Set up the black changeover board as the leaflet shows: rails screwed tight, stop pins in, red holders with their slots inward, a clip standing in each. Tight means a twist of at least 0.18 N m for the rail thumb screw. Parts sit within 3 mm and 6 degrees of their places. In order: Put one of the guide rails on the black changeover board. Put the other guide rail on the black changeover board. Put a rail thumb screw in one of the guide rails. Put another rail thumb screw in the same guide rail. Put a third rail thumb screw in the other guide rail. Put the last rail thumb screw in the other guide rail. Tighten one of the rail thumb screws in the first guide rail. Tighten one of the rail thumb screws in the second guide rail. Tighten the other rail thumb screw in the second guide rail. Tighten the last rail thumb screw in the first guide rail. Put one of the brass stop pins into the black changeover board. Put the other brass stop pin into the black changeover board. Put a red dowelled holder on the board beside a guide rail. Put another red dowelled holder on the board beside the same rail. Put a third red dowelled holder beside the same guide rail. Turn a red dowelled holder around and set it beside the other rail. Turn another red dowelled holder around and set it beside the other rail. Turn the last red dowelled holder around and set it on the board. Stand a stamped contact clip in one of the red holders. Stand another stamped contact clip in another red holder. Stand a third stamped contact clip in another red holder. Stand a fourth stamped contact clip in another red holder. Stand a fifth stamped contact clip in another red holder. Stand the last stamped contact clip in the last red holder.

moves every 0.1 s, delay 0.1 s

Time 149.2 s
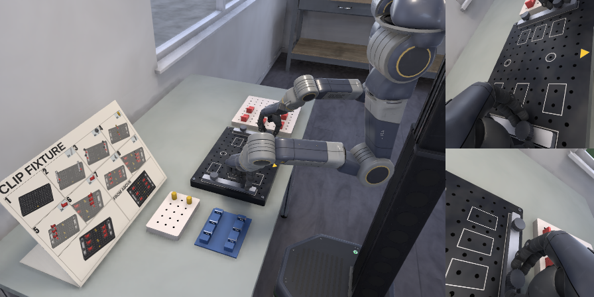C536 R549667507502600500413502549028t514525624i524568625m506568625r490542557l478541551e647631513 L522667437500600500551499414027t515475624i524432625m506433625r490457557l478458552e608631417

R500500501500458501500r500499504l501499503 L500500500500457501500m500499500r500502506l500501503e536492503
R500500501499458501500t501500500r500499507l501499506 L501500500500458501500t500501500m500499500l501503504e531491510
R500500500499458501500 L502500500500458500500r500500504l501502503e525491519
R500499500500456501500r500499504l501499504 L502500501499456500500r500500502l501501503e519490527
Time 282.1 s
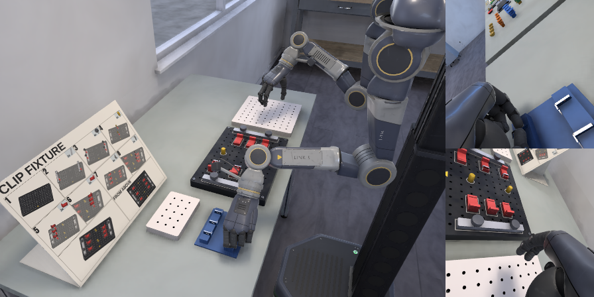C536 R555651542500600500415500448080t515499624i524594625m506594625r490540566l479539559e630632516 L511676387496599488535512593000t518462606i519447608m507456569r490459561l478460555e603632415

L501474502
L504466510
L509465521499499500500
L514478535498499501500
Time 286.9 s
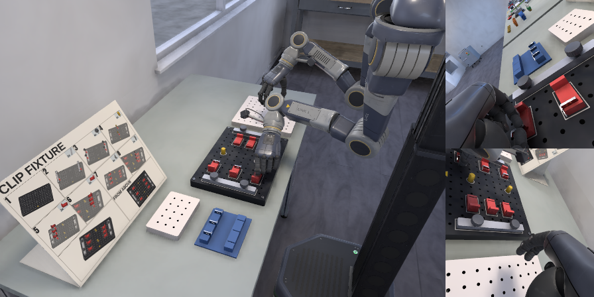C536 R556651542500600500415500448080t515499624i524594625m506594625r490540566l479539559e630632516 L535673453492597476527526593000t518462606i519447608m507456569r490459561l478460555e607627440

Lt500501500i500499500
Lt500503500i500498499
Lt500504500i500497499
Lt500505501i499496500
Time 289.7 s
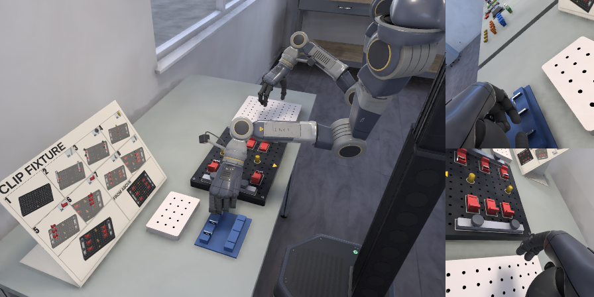C536 R556651542500600500415500448080t515499624i524594625m506594625r490540566l479539559e630632516 L502671412496599488535512593004t518467606i518439608m506456574r490460566l479461560e593628440

hold
L500504500500501500500
L500508499
L500509499
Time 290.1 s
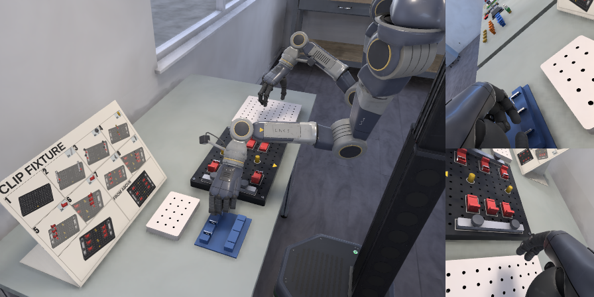C536 R556651542500600500415500448080t515499624i524594625m506594625r490540566l479539559e630632516 L502672412496599488536512593004t518467606i518439608m506456574r490460566l479461560e593628440

L501509499
L501509499
L501508500
hold
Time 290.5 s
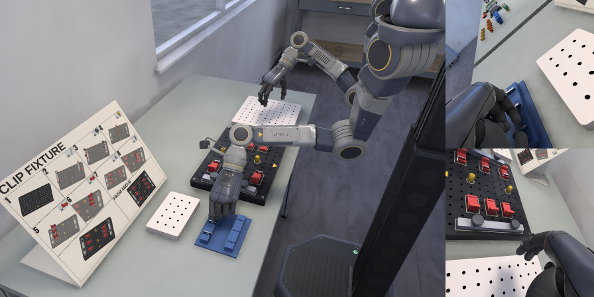C536 R556651542500600500415500448080t515499624i524594625m506594625r490540566l479539559e630632516 L502676412496599488536512593004t517466605i518439608m506456574r490460566l479461560e593629439

L501503499
Lt500498502i500504500
Li500505500
Lt500498502
Lt501499501i501505500
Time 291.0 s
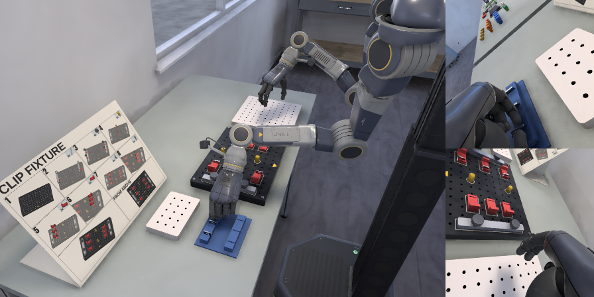C536 R556651542500600500415500448080t515499624i524594625m506594625r490540566l479539559e630632516 L502677412495599489536512592000t517463605i518443608m506456574r490460566l479461560e593629439

Li501505500
Lt500499501
Lt500503501i499500500
Lt500501500i500501499m500500499r500500499l500500499
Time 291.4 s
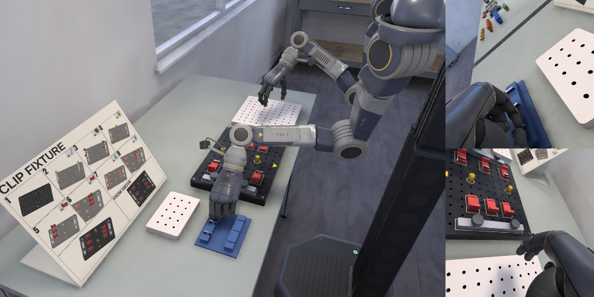C536 R556651542500600500415500448080t515499624i524594625m506594625r490540566l479539559e630632516 L502677412495599489536512593000t518462605i519447608m506456574r490460566l479461560e593629439

Lm500500497r500500498l500500498
L501502499t500500501r500500497l500500497
Lm500500497r500500497e499502494
Le498504486
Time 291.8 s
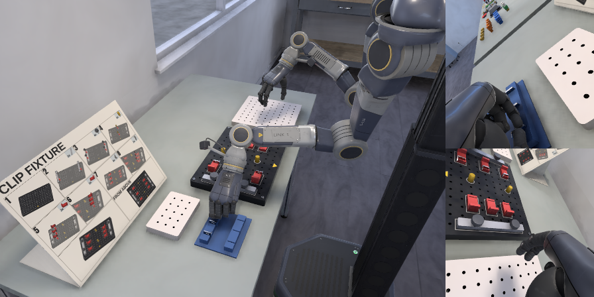C536 R556651542500600500415500448080t515499624i524594625m506594625r490540566l479539559e630632516 L502677412495599489536512593000t517462604i519447607m506456571r490460563l479461557e593629438

Lm500500497r500499498l500499498e498504483
Le498503485
Le498503486
Le497503487
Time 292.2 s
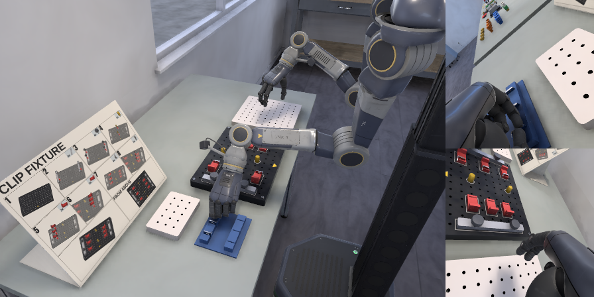C536 R556651542500600500415500448080t515499624i524594625m506594625r490540566l479539559e630632516 L502677412495599488536512593000t517462605i519447607m506456568r490459561l478460555e593630432

Le497502489
Le498501490
L501499499
L501494499
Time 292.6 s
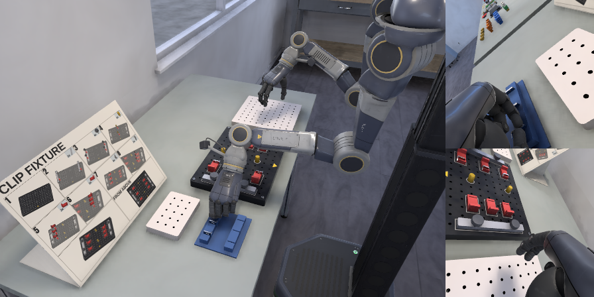C536 R556651542500600500415500448080t515499624i524594625m506594625r490540566l479539559e630632516 L502677412495599489536512593000t517462605i519447607m506456568r490459561l478460555e592631427

L501486500i500502500e498501497
L501477500t501499500
L502468502500503500500t501498499
L503461507500508500500
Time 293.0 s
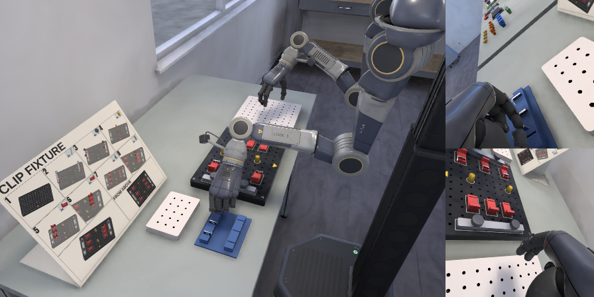C536 R555651542500600500415500448080t515499624i524594625m506594625r490540566l479539559e630632516 L502667412495599489537512592000t518463606i519447608m506456568r490459561l478460555e591631426

L506470517499517500500
L508487528499529501500
L507497537499536501500
L503499542499538501500
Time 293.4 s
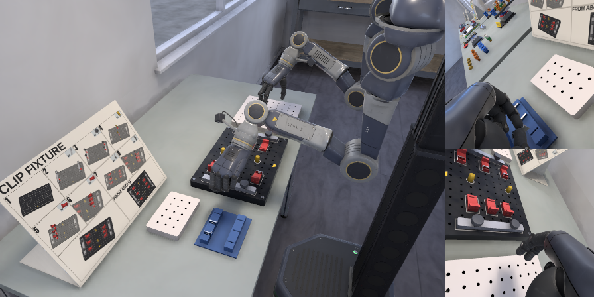C536 R556651542500600500415500448080t515499624i524594625m506594625r490540566l479539559e630632516 L504659422491599489565514575000t518462605i519447608m506456568r490459561l478460555e596632420

L497500545499539502500
L492501548499539502500
L491500547500539502500
L494500544501539502500
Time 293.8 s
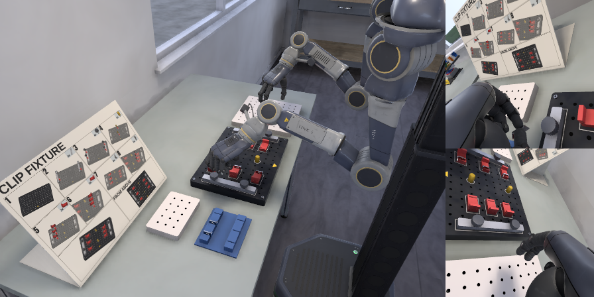C536 R556651542500600500415500448080t515499624i524594625m506594625r490540566l479539559e630632516 L502659443485599495595516525000t518462605i519447608m506456568r490459561l478460555e601632413

L500500539501540502500
L505500536501540502500
L511499532501539502500
L517500528502539502500
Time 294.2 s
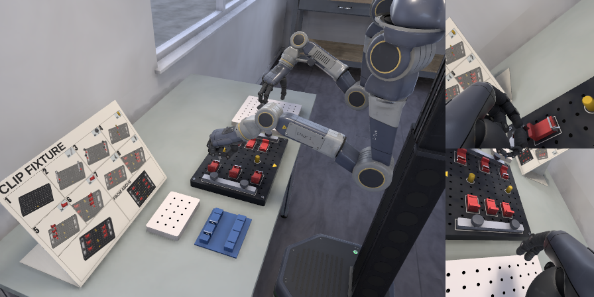C536 R556651542500600500415500448080t515499624i524594625m506594625r490540566l479539559e630632516 L502659461482598505592518467000t518462605i519447608m506456568r490459561l478460555e602632412

L524500525502540502500
L531500523502540501500
L538500523502539500500
L542499523503539500500
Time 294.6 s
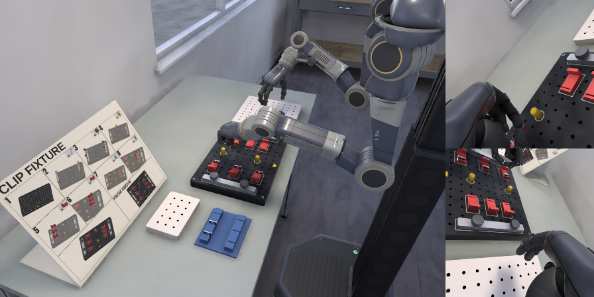C536 R556651542500600500415500448080t515499624i524594625m506594625r490540566l479539559e630632516 L514659472487598516557521420000t518462605i519447608m506456568r490459561l478460555e603632412

L543500524503539500500
L540500525502539500500
L535501524502536499500
L529502521502532499500
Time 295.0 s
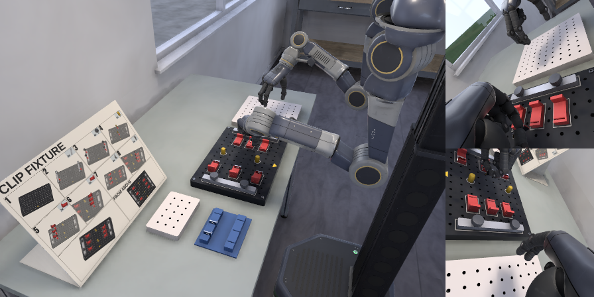C536 R556651542500600500415500448080t515499624i524594625m506594625r490540566l479539559e630632516 L534659485500597524497524403000t518462605i519447608m506456568r490459561l478460555e598632417

L521510516501524499500
L512521509501514499500
L506523504501507499500
L502518500
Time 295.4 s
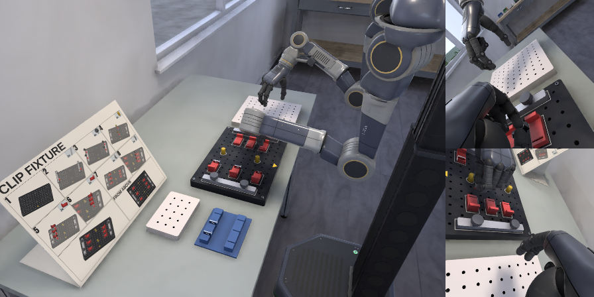C536 R555651542500600500415500448080t515499624i524594625m506594625r490540566l479539559e630632516 L541667490507597525473526407000t518462605i519447608m506456568r490459561l478460555e595632422

L501510499
L501504499
hold
hold
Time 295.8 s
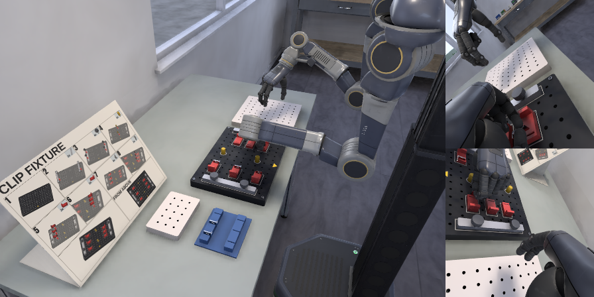C536 R556651542500600500415500448080t515499624i524594625m506594625r490540566l479539559e630632516 L541670490507597525473526407000t518462605i519447608m506456568r490459561l478460555e595632421

L500501499
L500504498500501500500e499499506
L500504498t499498499
L501503499
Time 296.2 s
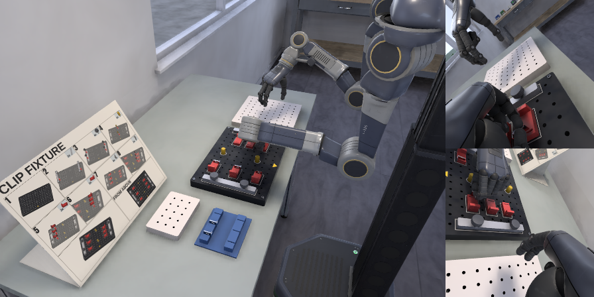C536 R555651542500600500415500448080t515499624i524594625m506594625r490540566l479539559e630632516 L541671490508597525472526408000t518462605i519447608m506456568r490459561l478460555e595632423

L501503499
L501503499
L501502499
hold
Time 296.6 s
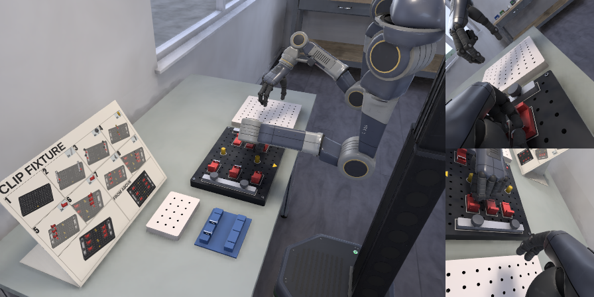C536 R556651542500600500415500448080t515499624i524594625m506594625r490540566l479539559e630632516 L541672489507597525472526408000t517462605i519447608m506456568r490459561l478460555e595632422

hold
L501500500
L501501500t500499500
Li500501500
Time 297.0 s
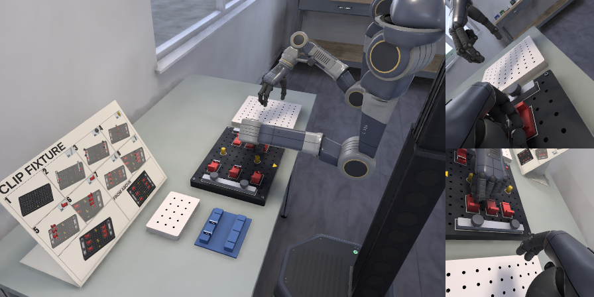C536 R556651542500600500415500448080t515499624i524594625m506594625r490540566l479539559e630632516 L541673490507597525472526408000t517462605i519447608m506456568r490459561l478460555e595632422

Lt500501500i500499500
Lt500502500i500498500
Lt500504501i500496500
Lt500505501i499496500
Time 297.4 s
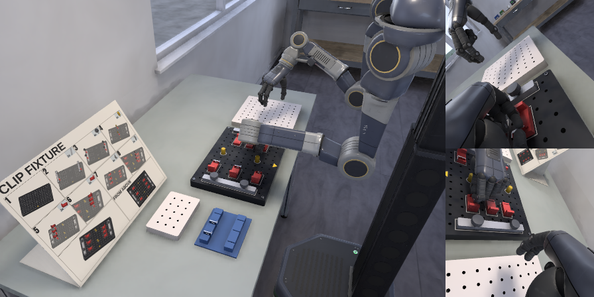C536 R556651542500600500415500448080t515499624i524594625m506594625r490540566l479539559e630632516 L541673490507597525472526408000t517464605i519446608m506456568r490459561l478460555e595632422

Lt500503500i499494500m500500502r500500502l500500501
Lt500501500l500500502
L501499499m500500502
L501493499t501500500m500500502r500500502l500500502
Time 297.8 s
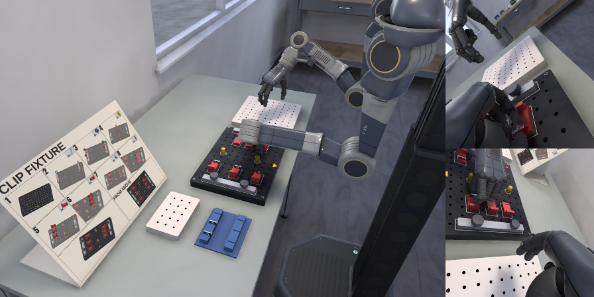C536 R556651542500600500415500448080t515499624i524594625m506594625r490540566l479539559e630632516 L541673490507597525472526408004t517467606i518440608m507456570r490459562l478460557e595632422

L500485499500499500500m500500502r500501503
L498477497499496500500m500500502r500500502
L494472492499492500500m500500502r500500502l501500501
L485480484499483500500m500500502r500500501
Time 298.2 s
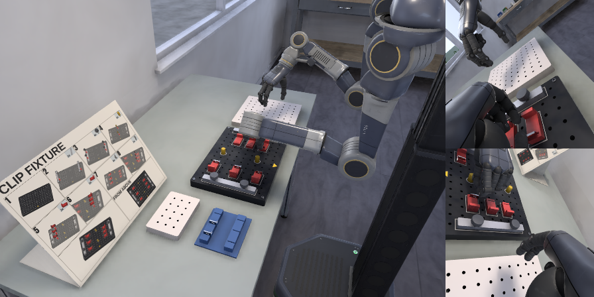C536 R556651542500600500415500448080t515499624i524594625m506594625r490540566l479539559e630632516 L539664488506597524478525406004t518467606i518439608m507456572r490459565l478460558e596632422

L475492476499473500500t500500501
L468498471499466500500m500500501l500501501
L463499469499462500500
L459500470499462500500
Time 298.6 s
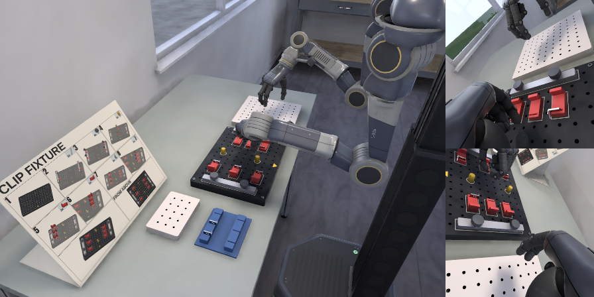C536 R556651542500600500415500448080t515499624i524594625m506594625r490540566l479539559e630632516 L527662478496597523518523404004t518467607i518439608m507457574r490460566l479461559e600632415

L458500472498463500500
L459500471498463500500
L462499470498461500500
L468499468498460499500
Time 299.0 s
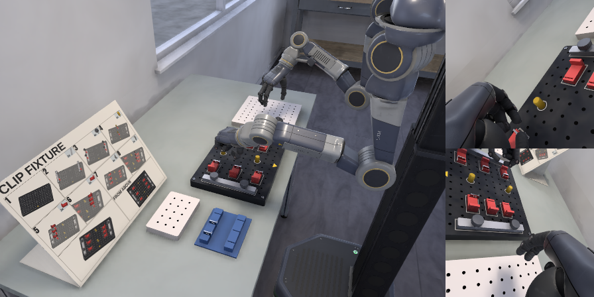C536 R555651542500600500415500448080t515499624i524594625m506594625r490540566l479539559e630632516 L506662463485598514573520435004t518467607i518439608m507457574r490460566l478461560e603632412

L475499466499460499500
L482499464499460500500
L489500462499460499500
L496500460499459499500
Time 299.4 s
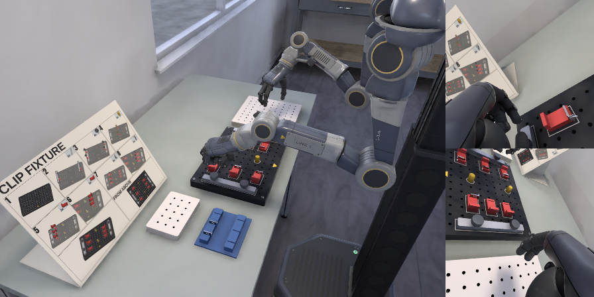C536 R556651542500600500415500448080t515499624i524594625m506594625r490540566l479539559e630632516 L498662446483598503598518489004t518467607i518439608m507457574r490460566l478461560e603632412

L501499457499459499500
L507499453499460498500
L511500451500460498500
L509500451500460498500
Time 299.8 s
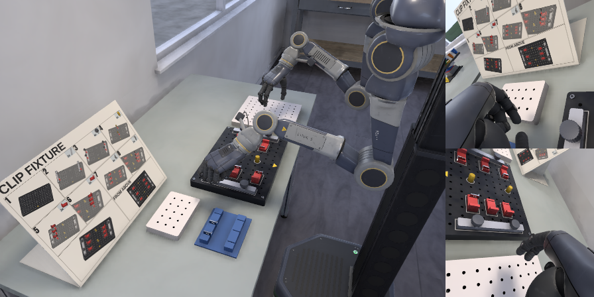C536 R556651542500600500415500448080t515499624i524594625m506594625r490540566l479539559e630632516 L500661426486599494587515547004t518467607i518439608m507457574r490460566l478461560e602632413

L505500452500460498500
L499500458500462498500
L494502464501467498500e470497535
L494513475501476498500
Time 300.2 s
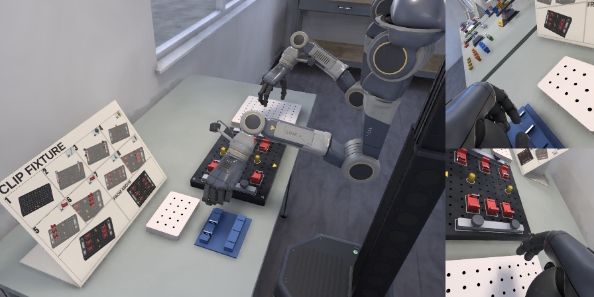C536 R556651542500600500415500448080t515499624i524594625m506594625r490540566l479539559e630632516 L500661408492599489553513584004t518467607i518439608m507457574r490460566l478461560e596632420

L497523486500485499500
L500523492499492500500
L501517497
L502509499
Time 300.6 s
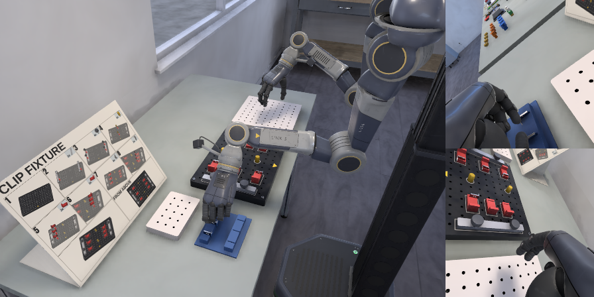C536 R555651542500600500415500448080t515499624i524594625m506594625r490540566l479539559e630632516 L498671402495599488535513593004t518467607i518439608m507457574r490460566l478461560e589631427

hold
hold
hold
L501503500500500499500
L501506500
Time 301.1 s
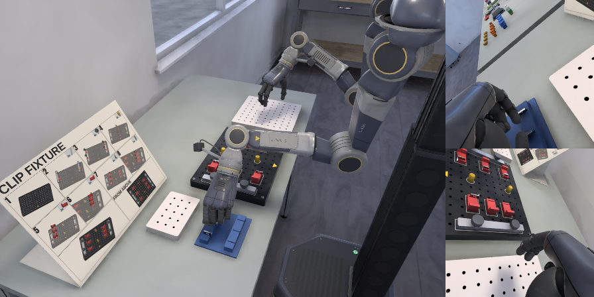C536 R555651542500600500415500448080t515499624i524594625m506594625r490540566l479539559e630632516 L498672403496599488535513593004t518467607i518439608m507457574r490460566l478461560e589631427

L501508500
L501509500
L501508500
L501506500
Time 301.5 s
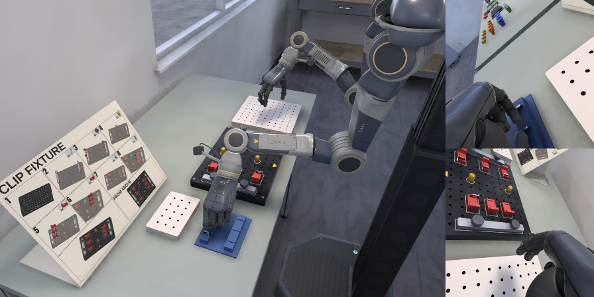C536 R555651542500600500415500448080t515499624i524594625m506594625r490540566l479539559e630632516 L498676403496599488535512593004t518467607i518439608m507457574r490460566l478461560e589631427

L501504499
L501503499
hold
Lt500498501i500505500
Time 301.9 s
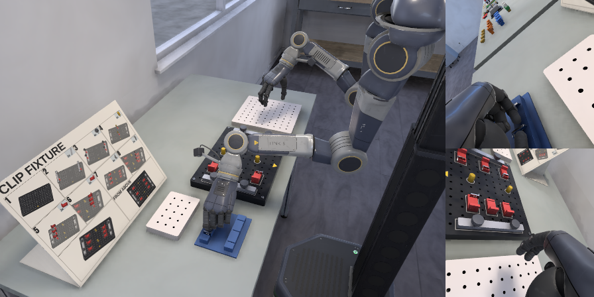C536 R556651542500600500415500448080t515499624i524594625m506594625r490540566l479539559e630632516 L498676403496599488535512593003t517466605i518439608m507457574r490460566l478461560e589631427

Lt500497501
Li501505500
Li501505500
Lt500499501i500505500
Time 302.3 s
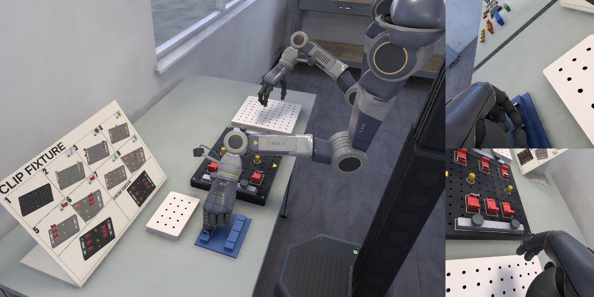C536 R556651542500600500415500448080t515499624i524594625m506594625r490540566l479539559e630632516 L498676403496599488535512593000t517462605i519445608m507457574r490460566l478461560e589631427

Lt500499501i500504500
Lt500502500i500501499
Lt500501500i500502499m500500499r500500498l500499498
Lm500500497r500500497
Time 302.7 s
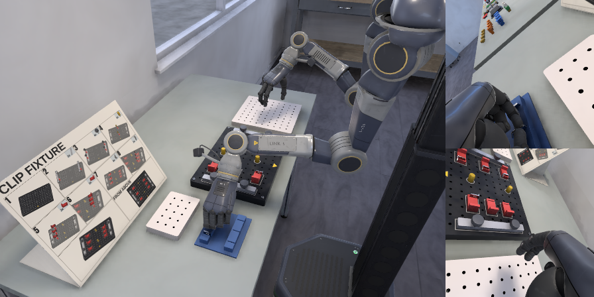C536 R556651542500600500415500448080t515499624i524594625m506594625r490540566l479539559e630632516 L498676403496599488535512593000t517462605i519447608m507457574r490460566l478461559e589631427

L501501499t500499500l501500497
L501497499m500500497r500500497l501500498
L502492500
L501483500i500502499m500500498r499499498l500499499
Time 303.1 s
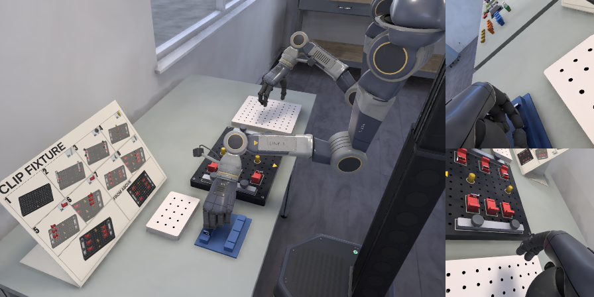C536 R555651542500600500415500448080t515499624i524594625m506594625r490540566l479539559e630632516 L498676403496599488535512593000t517463605i519447608m507456570r490460562l479461556e589631427

L501475501501501500500
L502466504500505500500l500500499
L504462510499510500500
L508475522499520500500
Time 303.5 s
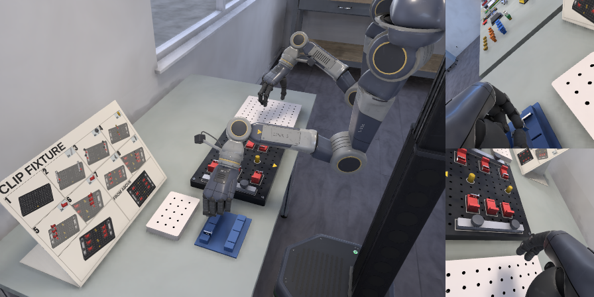C536 R555651542500600500415500448080t515499624i524594625m506594625r490540566l479539559e630632516 L499663404495599488540512591000t517463605i519448608m507456569r490459561l479460555e589631427

L510491534499531501500
L507499540499537501500
L501500544499539501500
L494500548500539502500
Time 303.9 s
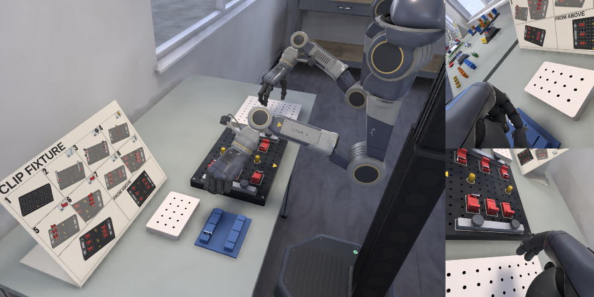C536 R556651542500600500415500448080t515499624i524594625m506594625r490540566l479539559e630632516 L501659422489599491582515556000t517463605i519448608m507456569r490459561l478460555e601632415

L490500549500539502500
L492500548500539502500
L497500546501539502500
L503500542501540502500
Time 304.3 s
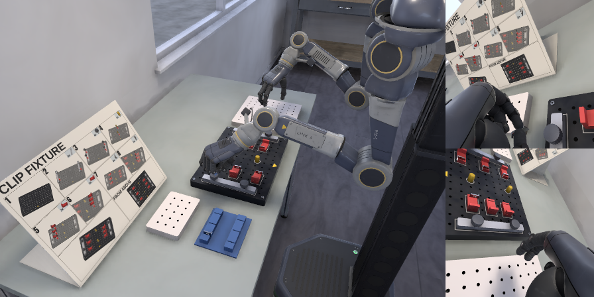C536 R555651542500600500415500448080t515499624i524594625m506594625r490540566l479539559e630632516 L498659444483599499599517500000t517463605i519448608m507456569r490459561l478460555e602632413

L509500539501540502500
L516500537502539502500
L522500535502539502500
L528500533502540501500
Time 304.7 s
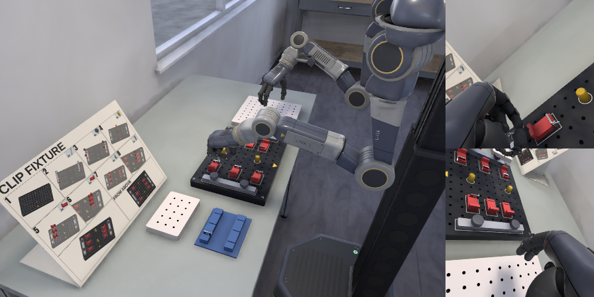C536 R556651542500600500415500448080t515499624i524594625m506594625r490540566l479539559e630632516 L503659459483598509585519450000t517463605i519448608m507456569r490459561l478460555e603632412

L532500532502540501500
L535500533503540501500
L536500533503540500500
L530499534503539500500
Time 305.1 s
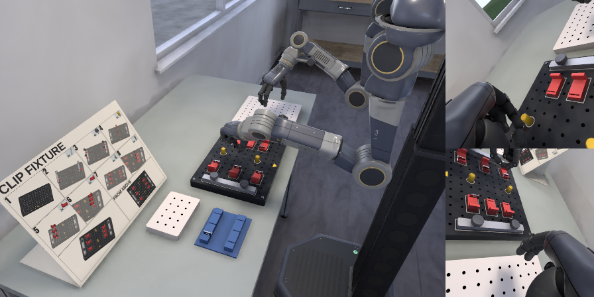C536 R556651542500600500415500448080t515499624i524594625m506594625r490540566l479539559e630632516 L517659474490598519541522411000t517463605i519448608m507456569r490459561l478460555e601632414

L523500536502538499500
L516501535502535499500e469495540
L511503530502530499500
L508513521501521499500
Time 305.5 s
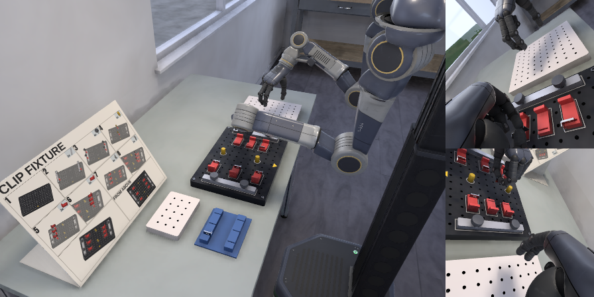C536 R555651542500600500415500448080t515499624i524594625m506594625r490540566l479539559e630632516 L527660490502597525488525404000t517463605i519448608m507456569r490459561l478460555e591631427

L504522510501511499500
L503521503501505500500
L501516500
L500509499
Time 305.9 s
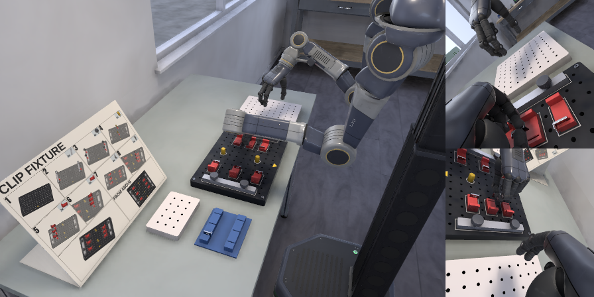C536 R556651542500600500415500448080t515499624i524594625m506594625r490540566l479539559e630632516 L529668495507597525473526407000t517463605i519448608m507456569r490459561l478460555e585629433

hold
hold
hold
L502501498500499500500
L503503497500498499500
